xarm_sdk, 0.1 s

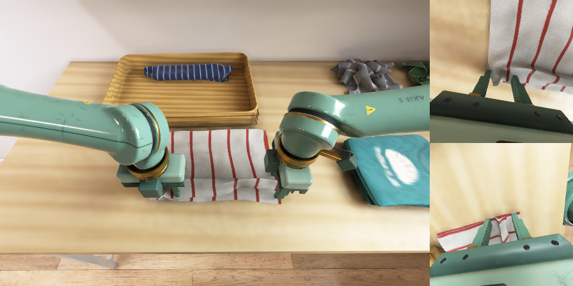R 396 -142 801, 0 -1 -100, -100 3 0, 44. L 376 110 803, 1 0 -100, 1 -100 0, 44. Base. Head 0 54. Camera 195 0 1238, 58 0 -81, 0 -100 0
right.set_servo_cartesian([396.2, -142.5, 800.6, 179.8, -0.5, -91.7])
right.set_gripper_position(338)
left.set_servo_cartesian([376.4, 110.0, 802.8, -179.9, -0.3, 0.3])
left.set_gripper_position(341)
base.move(0.0, 0.0, 0.0)
head.move(0.0, 54.4)

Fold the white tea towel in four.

right.set_servo_cartesian([394.7, -142.5, 803.1, 179.7, -0.5, -91.7])
right.set_gripper_position(337)
left.set_servo_cartesian([375.9, 112.0, 804.4, -179.7, -0.2, 0.4])
left.set_gripper_position(339)
